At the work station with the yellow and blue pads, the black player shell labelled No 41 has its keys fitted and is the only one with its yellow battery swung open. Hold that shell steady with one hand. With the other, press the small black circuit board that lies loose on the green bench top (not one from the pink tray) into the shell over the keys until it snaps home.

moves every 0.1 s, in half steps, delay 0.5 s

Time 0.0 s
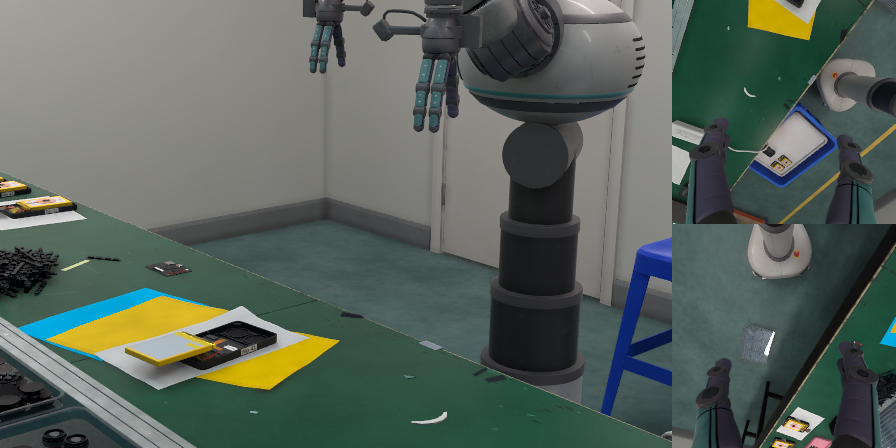C514 R499537645500600500466500406083t500450596i508549597m492549597e546478670 L530536510500600500535500594083t500550596i508451597m492451597e519476562

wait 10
R500504500 L500504500
R500512500e500514500 L500512500e500514500
R500526500e500528500 L500526500e500528500
R500538500e500538500 L500538500e500538500
R502548500e498542500 L502548500e500542498
R502552500e498544500 L502552500e500544498
R500546500e498544500 L500546500e500544500
R500540500e500542500 L500540500e500542500
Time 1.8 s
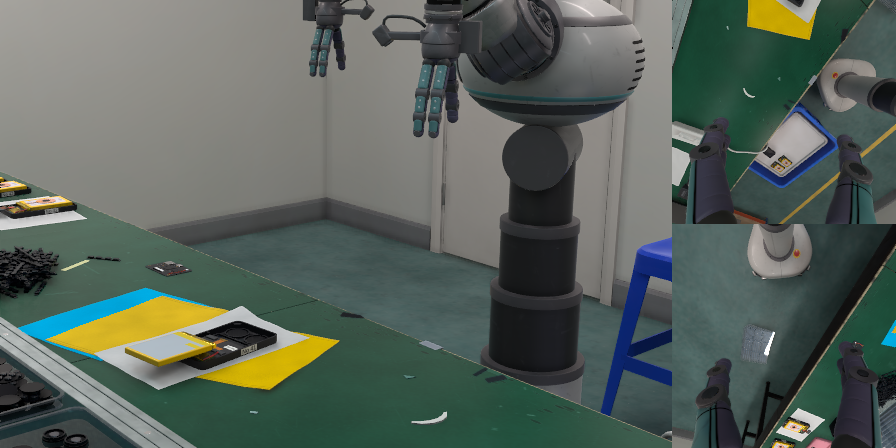C514 R499541645500600500466500406083t500450596i508549597m492549597e546481670 L530541510500600500535500594083t500550596i508451597m492451597e519479562

R500540500e500542500 L500540500e500542500
R500540500e500542500 L500540500e500542500
R500540500e500542500 L500540500e500542502
R500542500e500542500 L500542500e500542500
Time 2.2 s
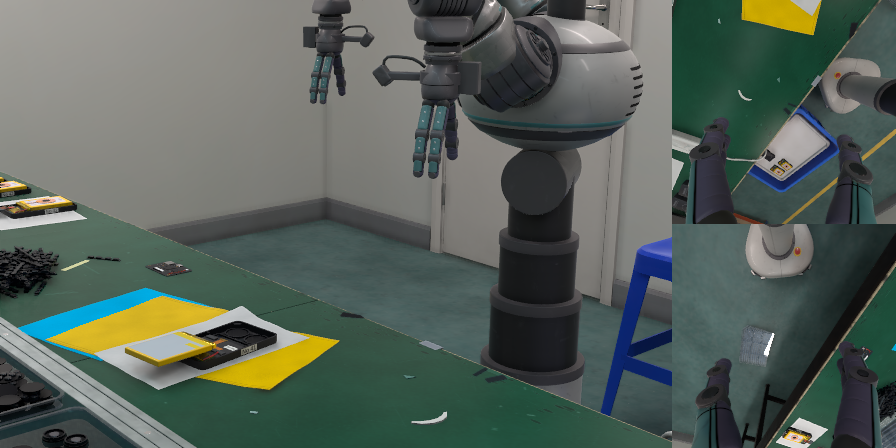C514 R499551645500600500466500406083t500450596i508549597m492549597e546491670 L530550510500600500535500594083t500550596i508451597m492451597e518488562

R502540500e500542500 L500540502e500542500
R502542500e500542500 L500542502e500542500
R500540500e500542500 L502540500e500542500
R500540500e500542500 L502540500e500542500
